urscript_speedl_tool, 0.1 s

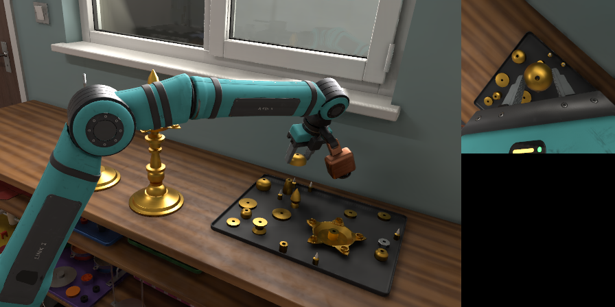R 226 476 1019, -16 92 37, 91 0 41, 55. Base. Camera 622, 2 42 91, 100 -6 0

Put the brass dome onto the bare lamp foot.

speedl(in_tool([0.155, -0.150, -0.103, -0.04, -0.02, 0.11]), a=5)
rq_move(151)
set_base([0.000, 0.000, 0.00])
